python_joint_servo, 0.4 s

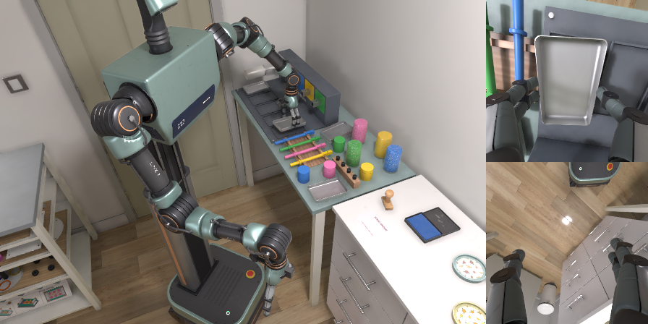R joints 17 2 86 2 -103 -90, 508 -247 989, 0 0 -100, 0 100 0, 126, tips 0 -75 146, 12 74 147, -12 74 147. L joints -48 70 69 100 -43 -72, 155 646 905, -3 -10 -100, -81 58 -3, 86, tips 0 54 145, 12 -49 147, -12 -49 147. Torso joints 931. Base. Camera 767 -718 1976, -42 62 -66, 87 48 -10
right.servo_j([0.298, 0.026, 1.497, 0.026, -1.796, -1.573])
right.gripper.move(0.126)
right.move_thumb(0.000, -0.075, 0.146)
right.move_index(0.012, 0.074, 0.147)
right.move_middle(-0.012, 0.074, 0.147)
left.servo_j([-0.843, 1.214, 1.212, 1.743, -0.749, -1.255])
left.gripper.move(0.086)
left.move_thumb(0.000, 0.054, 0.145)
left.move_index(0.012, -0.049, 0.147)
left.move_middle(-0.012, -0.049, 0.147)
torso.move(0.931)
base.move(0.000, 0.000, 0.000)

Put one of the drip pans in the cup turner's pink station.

right.servo_j([0.298, 0.015, 1.500, 0.012, -1.798, -1.573])
left.servo_j([-0.812, 1.194, 1.180, 1.747, -0.774, -1.291])
left.gripper.move(0.071)
left.move_thumb(0.000, 0.045, 0.146)
left.move_index(0.012, -0.043, 0.147)
left.move_middle(-0.012, -0.043, 0.147)
base.move(0.011, 0.066, 0.130)
